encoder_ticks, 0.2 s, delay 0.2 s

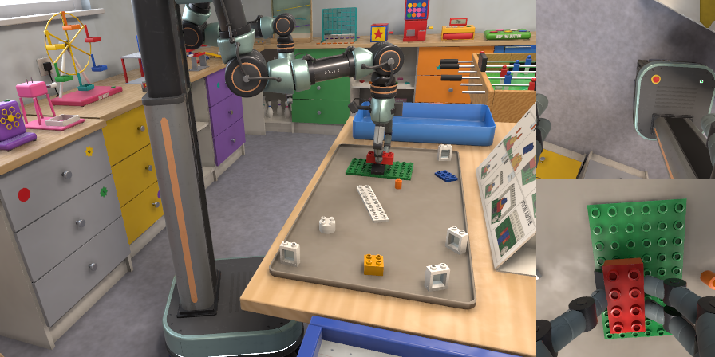R joints 3 -4 94 -3 -97 -66, 433 -211 817, 0 1 -100, 40 91 1, 26, tips 0 -22 145, 12 21 147, -12 21 146. L joints -33 19 131 16 -96 102, 242 281 863, 0 0 -100, 0 -100 0, 126, tips 0 75 145, 12 -74 147, -12 -74 147. Torso joints 811. Base. Camera 141 -1199 1222, 1 91 -42, 100 -4 -6
2079,2001,3122,2009,946,1293,26,0,-22,145,12,21,147,-12,21,146,1671,2261,3544,2227,951,3212,126,0,75,145,12,-74,147,-12,-74,147,811,0,0,2048

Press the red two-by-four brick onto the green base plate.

2075,1997,3125,2005,947,1292,11,0,2,135,12,1,140,-12,4,140,1671,2261,3544,2227,951,3213,126,0,75,145,12,-74,147,-12,-74,147,811,0,0,2048
